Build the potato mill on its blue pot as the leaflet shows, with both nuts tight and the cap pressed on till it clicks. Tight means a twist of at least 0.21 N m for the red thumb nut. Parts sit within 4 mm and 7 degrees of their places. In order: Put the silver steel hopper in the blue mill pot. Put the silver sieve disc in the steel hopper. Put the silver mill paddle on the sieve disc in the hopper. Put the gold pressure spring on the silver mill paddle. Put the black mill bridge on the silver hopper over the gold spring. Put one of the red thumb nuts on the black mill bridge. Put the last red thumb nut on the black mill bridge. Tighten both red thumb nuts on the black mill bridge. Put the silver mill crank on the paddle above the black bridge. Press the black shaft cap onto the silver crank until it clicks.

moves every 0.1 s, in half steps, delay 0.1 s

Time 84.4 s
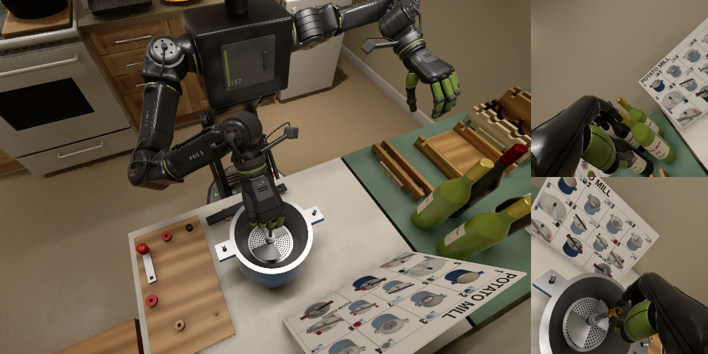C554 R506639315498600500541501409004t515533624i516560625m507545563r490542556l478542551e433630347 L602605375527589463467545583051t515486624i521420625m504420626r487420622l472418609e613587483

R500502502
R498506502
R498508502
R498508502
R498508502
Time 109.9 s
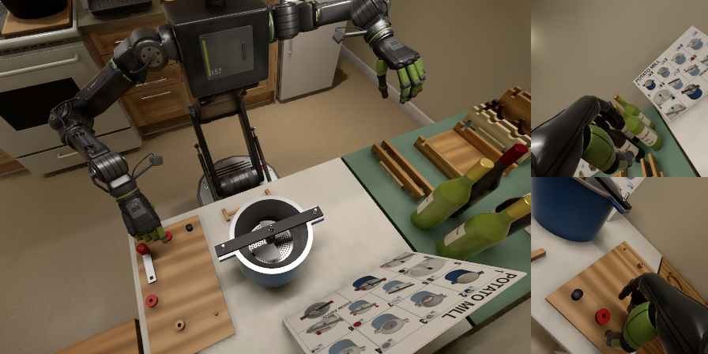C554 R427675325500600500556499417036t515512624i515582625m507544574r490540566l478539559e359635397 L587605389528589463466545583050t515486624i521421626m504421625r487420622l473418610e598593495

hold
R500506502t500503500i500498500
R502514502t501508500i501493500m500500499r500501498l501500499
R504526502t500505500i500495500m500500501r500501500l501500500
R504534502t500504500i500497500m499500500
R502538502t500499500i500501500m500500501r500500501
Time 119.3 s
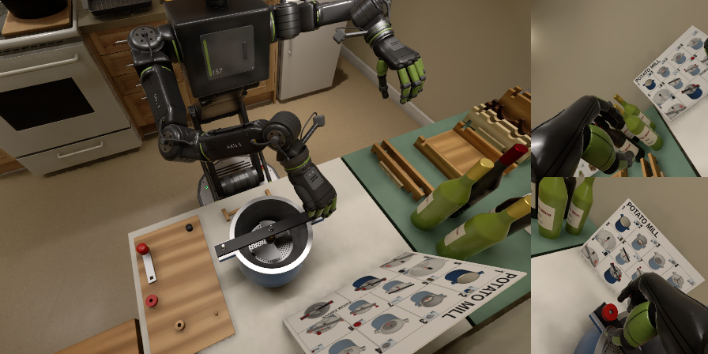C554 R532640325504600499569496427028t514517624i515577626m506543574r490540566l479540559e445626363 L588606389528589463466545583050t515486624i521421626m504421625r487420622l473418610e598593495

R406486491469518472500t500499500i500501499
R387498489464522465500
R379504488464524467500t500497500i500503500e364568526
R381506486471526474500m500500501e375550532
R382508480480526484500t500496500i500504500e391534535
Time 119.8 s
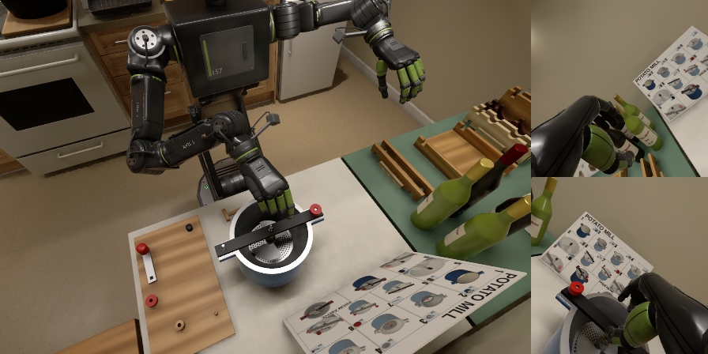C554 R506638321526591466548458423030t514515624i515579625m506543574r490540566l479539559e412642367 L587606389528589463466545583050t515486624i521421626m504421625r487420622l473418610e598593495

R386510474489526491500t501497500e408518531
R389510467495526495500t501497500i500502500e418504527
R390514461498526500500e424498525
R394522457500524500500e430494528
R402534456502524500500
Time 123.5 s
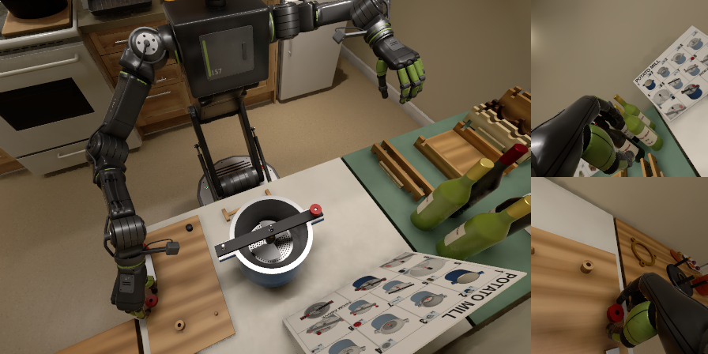C554 R427686282500600500490500401020t515522625i515571625m506544574r490540566l479539560e391641373 L587606389528589463466545583050t515486624i521421626m504421625r487420622l473418610e598593495

Rt500505500
Ri500495500
Rt500505500i500494500
Rt500503499i500496499
Rt500507498i501492498m500500498r500500498l500500498
Rt501512497i502489496m500500497r500500497l501500497
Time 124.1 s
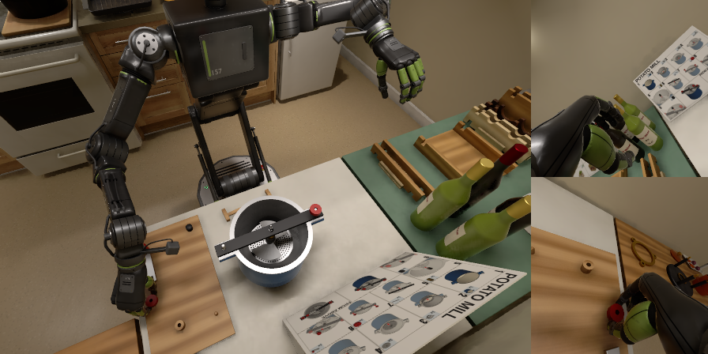C554 R427686282500600500490500401013t515526624i515565626m506544574r490540566l479539559e391641373 L587606389528589463466545583050t515486624i521421626m504421625r487420622l473418610e598593495

Rt501512497m500500497r500500497
R498488502t501513497i501488497m500500497r500500497l501501497
R500476502i501489497m500500497r500500497
R509456505500498500500m500500497r500500497l500500498
R521440513500496500500m500500497r500500497l500500498
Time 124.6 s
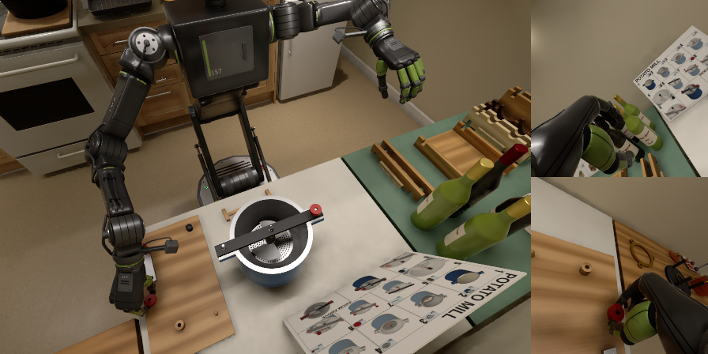C554 R428682282500600500490500400012t515527624i515565625m506544569r490540561l479540555e391640372 L587606389528589463466545583050t515486624i521421626m504421625r487420622l473418610e598593495

R538424519500492500500 L500498502
R552418524500488500500m500500497r500501497l500501498e508476483
R565416530500486500500e516476480
R572418535500486500500m500500497l500501498e527478477
R578420537500484500500m500500497r499501499
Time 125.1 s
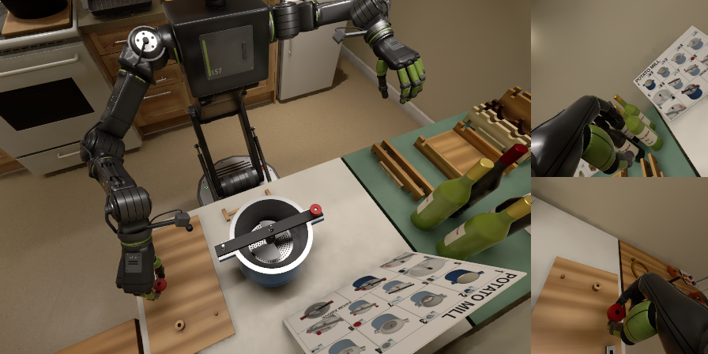C554 R443661289500600500501500400012t515527624i515565625m507544565r491541557l479541552e394634368 L587606389528589463466545583050t515486624i521421626m504421625r487420622l473418610e598593495

R578422535502484500500
R580424536502484500500
R580426538500484500500m500501500r500502499
R580434538500482500500
R578446537500482500500
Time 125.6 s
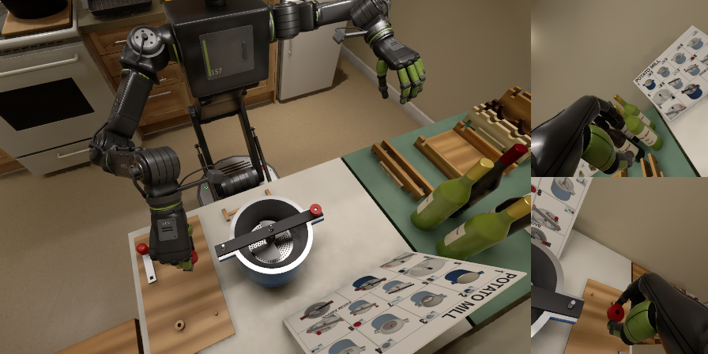C554 R465641298500600500516500401013t515527624i515565625m507545563r490543556l478541551e406628361 L588606389528589463466545583050t515486624i521421626m504421625r487420622l473418610e598593495

R567470532500486500500
R552492524500490500500
R529506513500494500500
R511510505
hold
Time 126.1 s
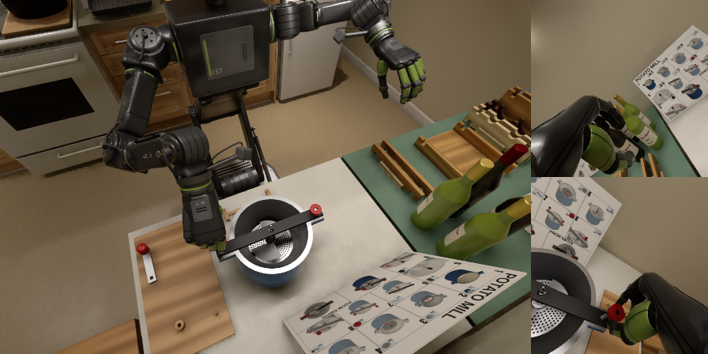C554 R478639303499600500524500403013t515527624i515565625m507545563r490543556l478541551e414628360 L588606389528589463466545583050t515486624i521421626m504421625r487420622l473418610e598593495

hold
R498498502
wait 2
R498502502
R498504502502500498500
R498506502
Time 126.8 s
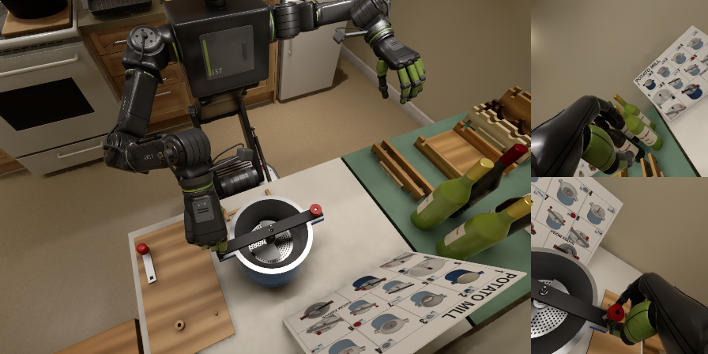C554 R478640303500600500524500403013t515527624i515565625m507545563r490543556l478541551e414628360 L588606389528589463466545583050t515486624i521421626m504421625r487420622l473418610e598593495

R498508502502500498500
R500510502
R500508500502500500500
R498508500
R498508502
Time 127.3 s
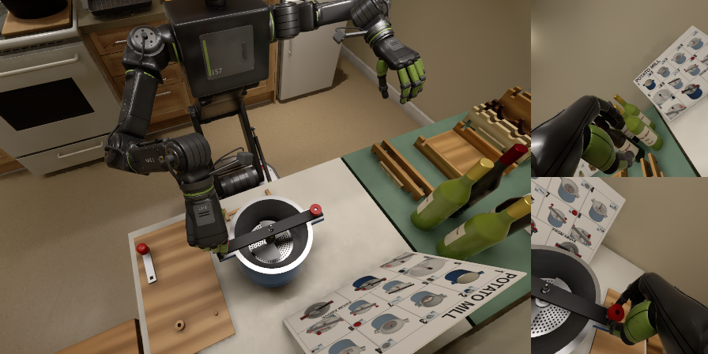C554 R478643303500600502524502403013t515527624i515565625m507545563r490543556l478541551e414629360 L588606389528589463466545583050t515486624i521421626m504421625r487420622l473418610e598593495

R498510502
R498510502
R498512502
R498510502
R498506502
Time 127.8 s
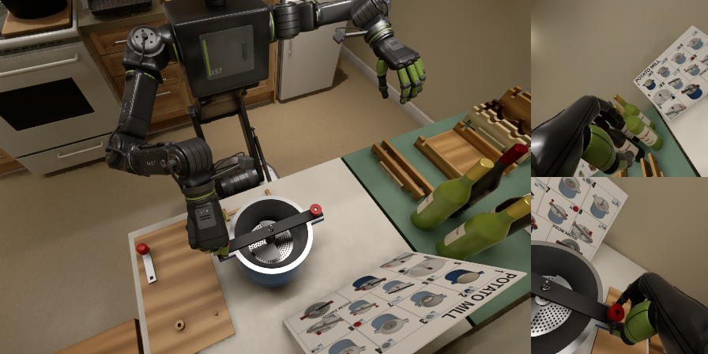C554 R478646303500600502524502403013t515527624i515565625m507545563r490543556l478541551e414631361 L588606389528589463466545583050t515486624i521421626m504421625r487420622l473418610e598593495

R498502502
R498500502
hold
hold
L497498488
L496500469502500500500
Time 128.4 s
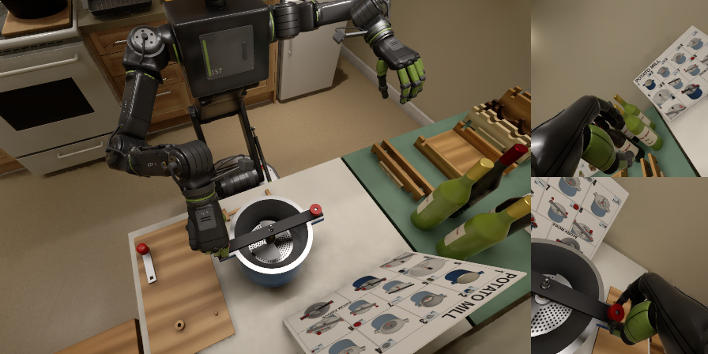C554 R478647303500600502524502403013t515527624i515565625m507545563r490543556l478541551e413632361 L588606389528589463466545583050t515486624i521421626m504421625r487420622l473418610e598593494

L492504445502502502500
L491506424500504502500
L487508408496506502500e503480422
L480512399492508501500e498482415
L472514398490508501500
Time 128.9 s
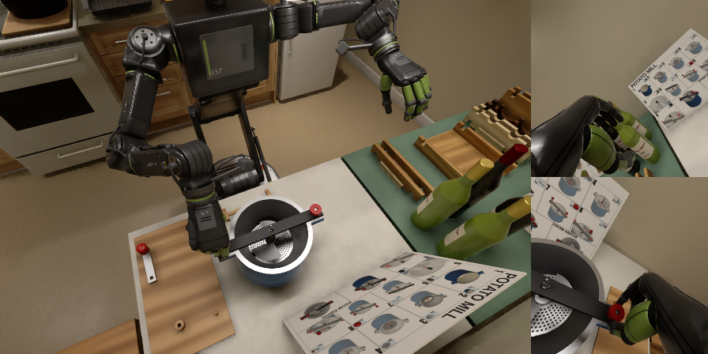C554 R478647303500600502524502403013t515527624i515565625m507545563r490543556l478541551e413632361 L586608370525589462468545584050t515486624i521421626m504421625r487420622l473418610e599588475

L463520401490508503500
L452526410490508503500
L443530419492508503500
L432536429495508505500e476508417
L423540438501508506500e471510418
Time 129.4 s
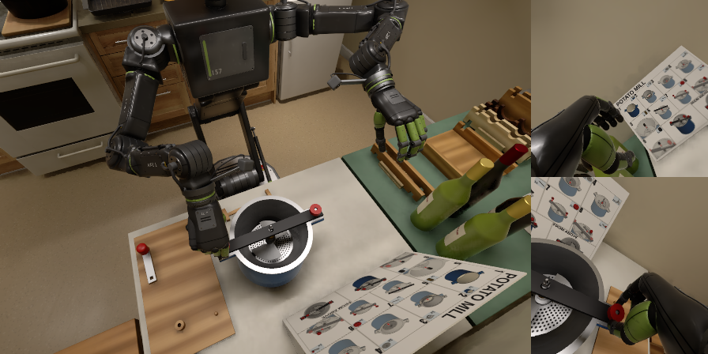C554 R478647303500600502524502403013t515527624i515565625m507545563r490543556l478541551e413632361 L574615344519587454473550582050t515486624i521421626m504421625r487420622l473418610e595590452

L415542450509506509500e467506422
L412544457517506510500e459502419
L410544463529506511500e450494415
L411544467541506513500e438488412
L417540472545504511500e431488417
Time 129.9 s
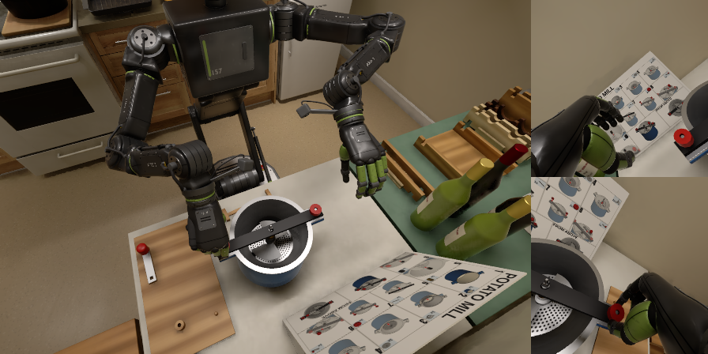C554 R478647303500600502524502403013t515527624i515565625m507545563r490543556l478541551e413632361 L550628331508595469474532591050t515486624i521421626m504421625r487420622l473418610e583589430

L424534477543504511500e430496425
R500498502 L443526487533502508500e442498445
Re496494498 L466514494520502504500
L484504498510502503500
L496500502
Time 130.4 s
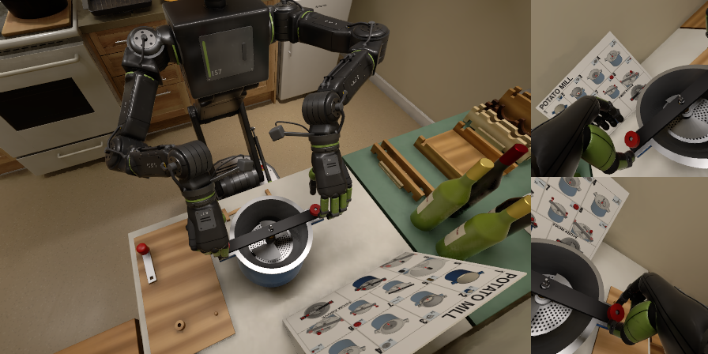C554 R478647303500600502524502403013t515527624i515565625m507545563r490543556l478541551e413631361 L534636328500600500476500597050t515486624i521421626m504421625r487420622l473418610e570588417

hold
hold
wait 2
Lt500501500i500498500
Lt500506501i499492501m500509497r500506498l500501500
Lt500515501i496483501m500526481r501523488l502517497
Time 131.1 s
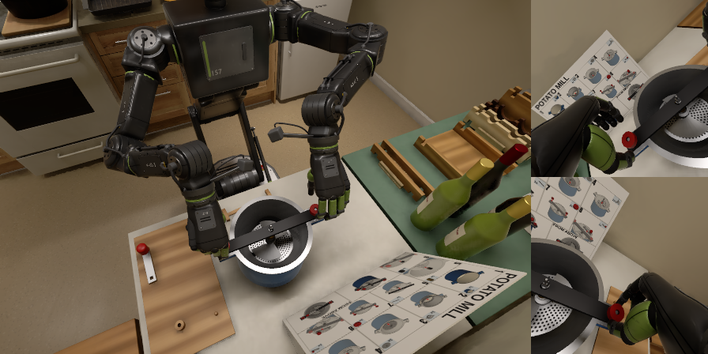C554 R478647303500600502524502403013t515527624i515565625m507545563r490543556l478541551e413631361 L534636328500600500476500597051t515486624i521420626m504422625r487420622l473418610e570588417

Lt500522499i495479498m501532462r502538465l506537483
Lt500519498i495483497m502522458r502529455l506539462
Lm501507475r501513461l503523459
Lm501503490l501505471
Lm500501495r501501493l500500489
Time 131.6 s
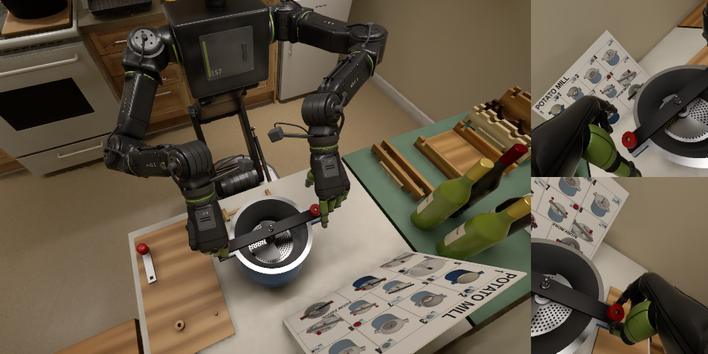C554 R478647303500600502524502403013t515527624i515565625m507545563r490543556l478541551e413631361 L534636328500600500476500597071t515511623i515394624m506456579r489459570l479462568e570588417

Lt500501500r501500498l501500497
Ll501500498
Lr500500499
Rt500506499i501494499 L500498502500494500500t500498501i500507502l500499498
Rt500499500i500499500 L502500502500486500500t500493502i500511503m500500498r500500499l500499498
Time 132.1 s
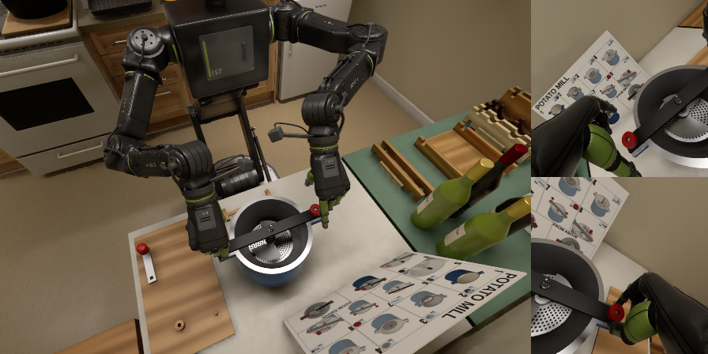C554 R478647303500600502524502403013t515527624i515565625m507545563r490543556l478541551e413631361 L534636328500600500474499597071t515512623i515396624m506457575r490460566l479462560e570588417

R500498502500492500500t500498500i500502500 L502500504500474498500t500494501i500509501m501500500l500499499
R500498502500480500500t500496500i500504500 L502502504500458498500t500496501i500502500
R500498502498464500500t500493500i500508500m500500502r500499502l500499502 L500504502500446500500t500495501i500503500m500500499l500500499
R500496502498446500500i500507500m500499507r500497503l501497503 L500506502500440500500t500496500i500504500m499500500r500500501l500501500
R500496504498438500500t500497500m500498508r500499505l500498505 L500506504500438500500t500490500i500511500e451498470
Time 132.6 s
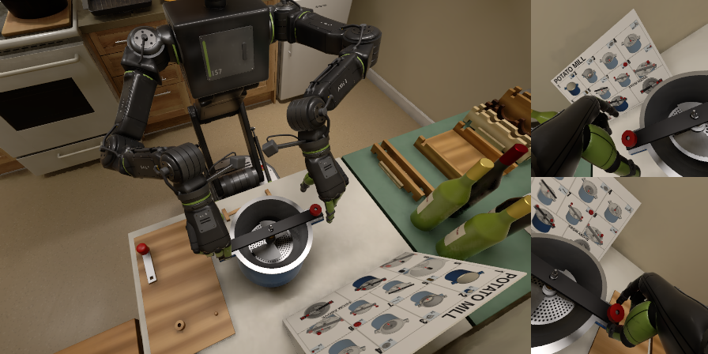C554 R478647303500600502549502413024t515520625i515573626m507545566r490542558l478540553e409631361 L535637328500600500438500578056t515503625i515407626m506457573r490460566l479461559e563587412

R502496502498434498500m500499507r500499503 L502506504500438498500t500491499i500510499m500500501l500500501
R502496502498434498500m500500504l500500502 L504504504500438498500t500491499i500510499
R502496502498436500500m500500503r500500502l501500502 L504506504500438500500t500490500i500505500
R502496504498436500500r500500502 L502506504500442500500t500489500i500506500
R504496504498434500500r500500502 L502508504500446500500t500491500i500505500
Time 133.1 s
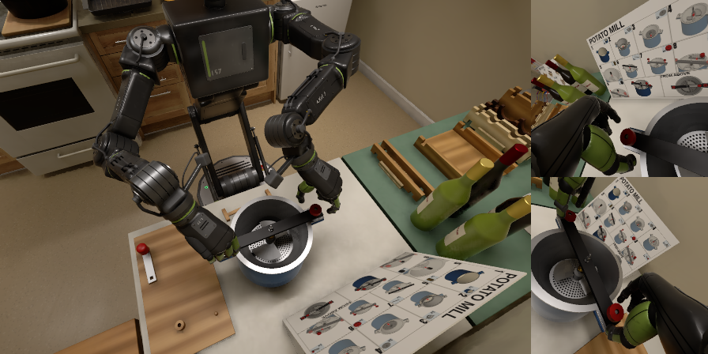C554 R478647303500600502590501456024t515519625i515575625m507543574r490541562l479539557e408627360 L535640328500600500405500532034t515487625i515420625m506457574r490460566l479461560e548589404

R502496502496440500500r500500502l500500502 L502512504500458498500t500498500i500505500
R502496502498454500500r500500502 L501516506500474498500t500498500i500503500
R502496504498472500500r500500502 L503516506500488500500t500499500
R502496504498488500500 L504512504500496500500t500494499i500506499m500500498r500500498l500500499
Rt500506500i500495500r500499501 L502506504t500495500i500504500m500499500r499500500
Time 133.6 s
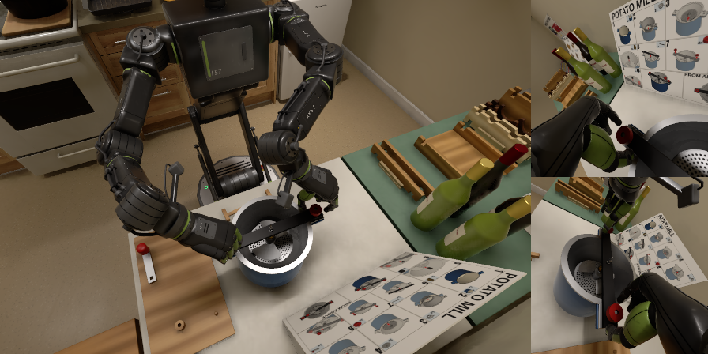C554 R478647303500600500600500491024t515519625i515575625m507543574r490541565l478539559e413624358 L535644328500600500400500509025t515481624i515426625m506457574r490460566l478461560e541593402

Lt500496500i500504500m500500501
Rt500505500i500495500 Lt500497500m500500501r500500501l501500500
Rt500505500i500494500 Lt500496500i500504500
Rt500505500 L502498502t500496500
R502498504t500500499i500494500 Lt500496500i500503500
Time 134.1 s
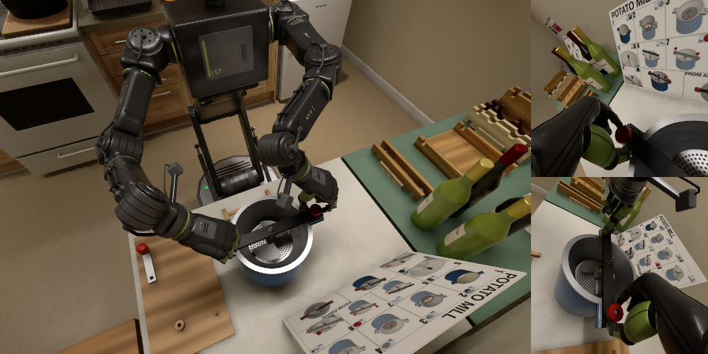C554 R478647303500600500600500490014t515526625i515567626m507543574r490540566l479539559e413624358 L535644328500600500400500509016t515475624i515431625m506457574r490460566l479461559e541593402

Rt500504499i500496499 Lt500496500i500504500
Rt501509498i501491498m500500498r500501498l500501498 Lt500498500i500502500
Rt501515497i502487496m500500497r500500497l501500497 Lt501494498i501506498m500500497r500500497l500500498
Rm500500497r500500497l501501497 Lt501492498i501508498
Rt502515496i502486496m500500497r500500497l501501498 Lt501490498i501509498m500500497r500500497l501500497
Rm500500497r500500497l501500498 Li501509498m500500497r500500497
Rm500500497r500500497l500500498 Li501509498m500500497r500500497l501499498
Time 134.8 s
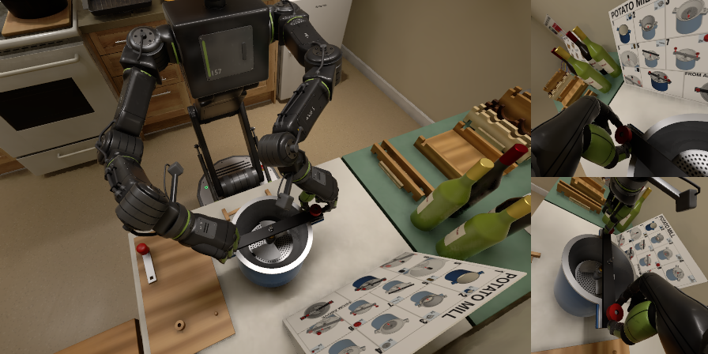C554 R478647303500600500600500490012t515527624i515566625m507543570r490540562l479540556e413624358 L535644328500600500400500509013t515473624i515433625m506456571r490460563l479461557e541593402

Li501510498m500500497r500500497l500500498
Rm500500497r500501497l500500498 Lt501490498m500500497r500500497l500500498
Lm500500497l500500498
Rm500500497l500501498 Lm500500497r500499497l500499498
R501498506m500500497r499501498 L501498506
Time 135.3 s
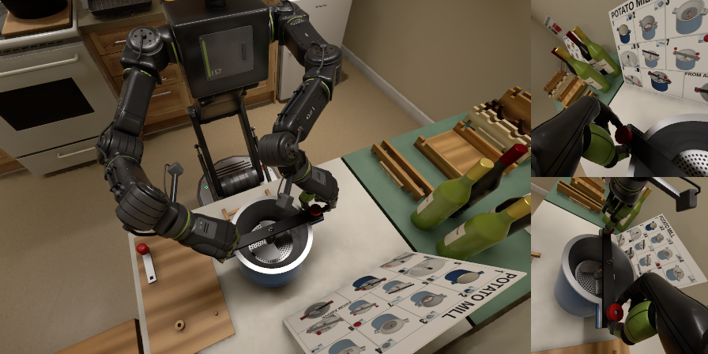C554 R478647303500600500600500490012t515527624i515566626m507543566r490541558l479540553e413624358 L535644328500600500400500509013t515473624i515433625m506456566r490460559l479460553e541593402

Lt501490497m500499498l500499499
Rm499501499r500501499l500501499 Lr499499499l500499499
Lt500492498i501509498m500499498
Lt501496499i501505499m500499500r499498499
R502498504500508500500 L502498504500506500500t500496499m500500501r500499500l500500501
R502498504502542500500 L502498502500542500500t500495499m500501502r500500501
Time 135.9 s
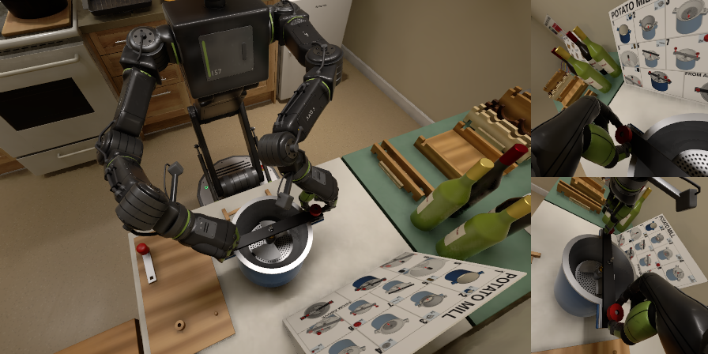C554 R478647303500600500599500488013t514527624i515566625m506544563r490542556l478542551e412624359 L535644328501600500401501511014t516473624i515433625m506455563r490458557l478459552e542593402

R502498504502580500500 L502498502500580502500m500501502r500500502
R501498506500600500500 L502498504500600502500
R502498504500606500500 L500498502500604502500
R500498504500608498500 L500498502498606502500t500494499i501507499
R500498504500610498500t504514497m500501499r499501499 L500498502498608502500i501507498r500500499e571510549
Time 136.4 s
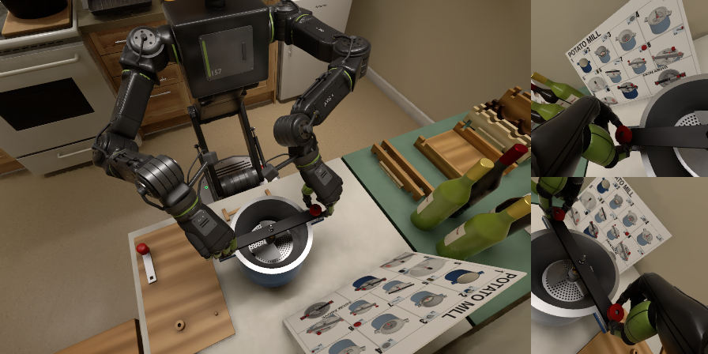C554 R478647303500600500563501422013t513528624i515566626m506544563r490542556l478542551e408630361 L536644328500600501437500578013t516472624i515432625m506456565r490458558l478459552e566593413

R500498504502606498500 L500498502498602502500
R502498504502596500500 L500498502498594502500t499494499i501508498e535514526
R502498504500586500500 L500496502498584502500t499493498i501510498m500499499r500500499l501500499
R502500504500576500500 L500498502498574500500t500492498i502511498m500499498
R502500504500566500500 L500498502498564500500t500490497i502512497r500499499l500499499
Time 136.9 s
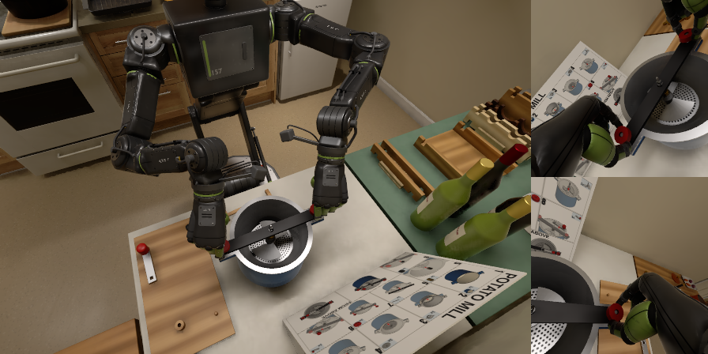C554 R478647303501600500480500402013t514528624i515566626m506545562r490543556l478542551e422630361 L535644328500600500520500598013t515472624i515433625m506455565r490458557l478459552e575597420

R504500504502562502500e557478495 L500498502500562500500t500494498i502508498r500499499
R505500505502558502500e531436479 L500498502500560500500t500497499i501505499
R505500505502556500500e511406473 L498498502500556500500m500501501r500501501l501501501
R502500504500554500500t505512497e517402478 L498500504500552500500m500501502
R502502504502552500500e529418489 L500500504500552500500t499495499i500504499l501501502
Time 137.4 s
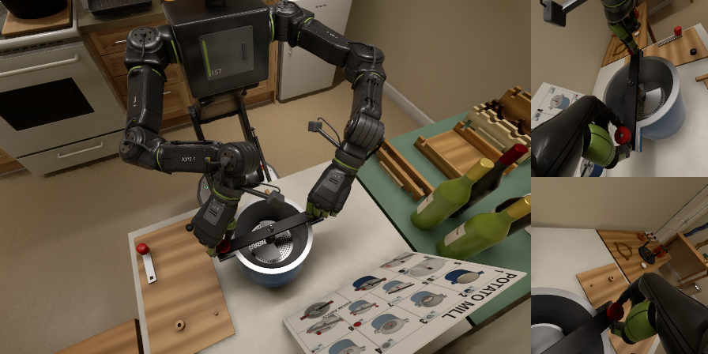C554 R478647304500600500432500427012t513529624i515567626m506545562r490543556l478542551e430614356 L535644328500600500568500573014t516473624i516434625m507456564r490458557l478459552e570603416

R502502502502548500500t504508498i502489497e536436498 L502500502500548500500t499496499i500503499l500500501
R502500502500530500500t500502500i500497500 L500500502500528500500t500499500i500501500m500500499l500499500
Rt499499500i500501500 Lt500502500i501499500r500500499
Rt499497500i500503500 L500498504498502498500t500504500i501497500l500500499
Rt500494500i500505500m500500501r500500501 Lt499505500i500496500
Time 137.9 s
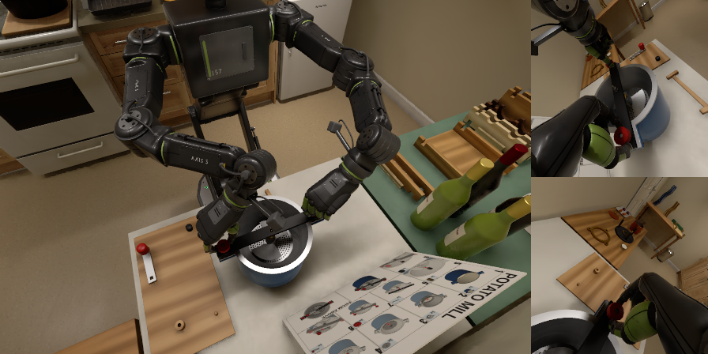C554 R478647304500600500414500448014t513528624i514569626m506545562r490543556l478542551e434605356 L535644328499600500585501552015t516475624i516433625m507456564r490458557l478458552e564603412

Rt501493500i501506500m500499505r500499502l500499501 Lt500503500i500496500m500500501r500500501l500501500
Ri500503500m500498507r500498506l501498505 Lt500502500m500500505l500500501
Rt501498500m500498508r500499504l500499504 Lt500501500i500498500m500500506r500501506l501502506
R498496502500492500500i500499500m500500506r500499506l501498504e492488499 L500498502500492500500m500500506
R498496502500462500500t501500500m500500502r500499505l501499504e461478493 L502498502500460500500i499499500m500500505l500500503
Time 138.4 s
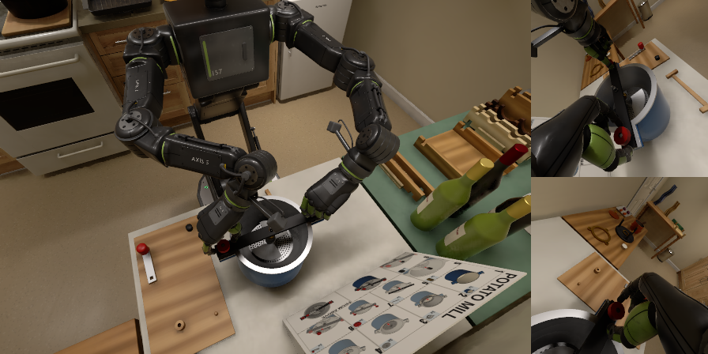C554 R478647304500600500415500448023t514521624i515574626m506543571r490541561l478540555e433605356 L535644328500600500585500552022t515479624i516428625m507456569r490459561l478460556e565603413

R498496502500430500500m500500502l501499504 L502498502500430500500r500500502l500500502
R498498504500418500500m500500502r500500502l500500502 L500494504500420500500m500500502r500500502e544476535
R500496502498418500500 L498492504500418502500r500500502
R500498502498422500500 L498496504500420502500l501500501
R500498500500418500500 L498500502500418500500m500500501r500501501e498480500
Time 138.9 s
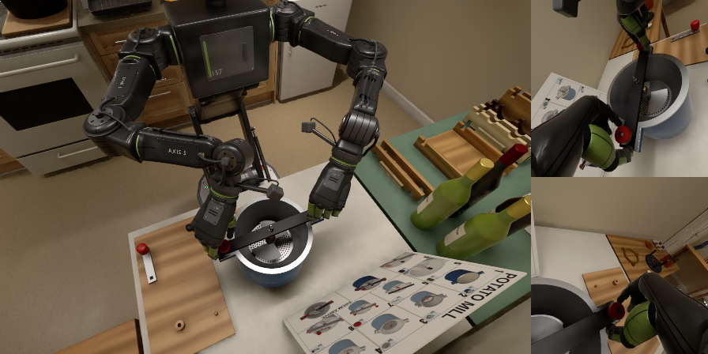C554 R478647304500600500464500407023t515521624i515574626m506543574r490540566l478539559e413603355 L535644328500600500536500593022t515479624i515427625m507456573r490459565l478461559e575597420

R500498500500416500500 L500498502500416500500l500500501e486500486
R500498500500414498500 L500498502500412500500
R500496502500410498500 L500498504500408500500
R500496502500406500500 L500498504502406500500
R502496502498408498500 L500498504502406500500e433490454
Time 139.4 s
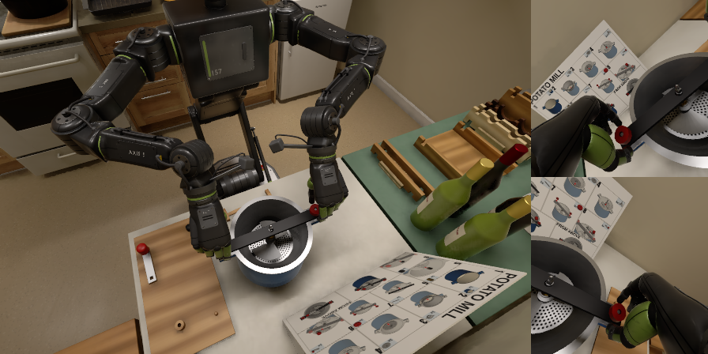C554 R478647304499600501543501410023t515521624i515574626m506543574r490540566l478539559e397605358 L536644328500600500457500590022t515479624i515427625m507456574r490460566l478461560e567595414

R502498500500414498500 L500498504502412500500
R502496500500414498500 L500498504500414500500
R504498502500414498500 L501500506502412500500
R504498504498416500500 L501500506502414500500
R502496504498436500500 L499500506502436498500
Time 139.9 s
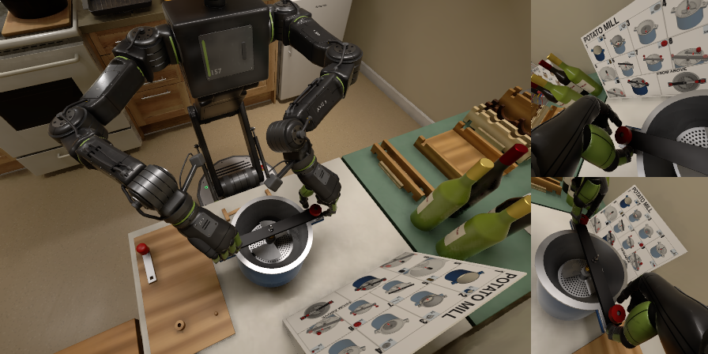C554 R478647303500600501595500469023t515521624i515574626m506543574r490540566l478539559e401608357 L536644328500600499405500530022t515479624i515427625m507456574r490460566l478461560e547596403

R502496504498470500500
R502496504500492500500 L499498506502494500500
Rt500501500i500497500
Rt500505500i500493500 Lt499496500i500504500
hold
